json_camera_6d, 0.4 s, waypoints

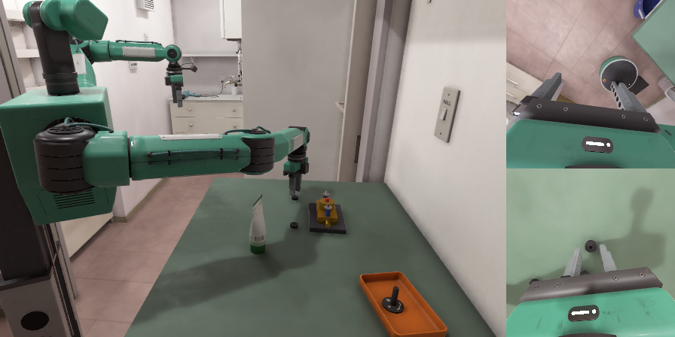R 158 82 1184, 1 94 35, 56 -30 78, 35. L -342 -299 1421, 1 93 36, 38 33 -86, 110. Base. Camera 1546, -1 -93 -36
{"right": {"position": [0.158, 0.082, 1.184], "rotation": [-0.830, -0.185, 0.526, 0.558, -0.295, 0.776], "gripper": 0.035}, "left": {"position": [-0.342, -0.299, 1.421], "rotation": [0.924, -0.142, 0.355, 0.383, 0.327, -0.864], "gripper": 0.110}, "base": [0.000, 0.000, 0.000]}

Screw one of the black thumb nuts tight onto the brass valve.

{"right": {"position": [0.159, 0.104, 1.192], "rotation": [-0.774, -0.212, 0.597, 0.633, -0.276, 0.723], "gripper": 0.035}, "left": {"position": [-0.341, -0.299, 1.421], "rotation": [0.924, -0.143, 0.355, 0.383, 0.328, -0.864], "gripper": 0.110}, "base": [0.000, 0.000, 0.000]}
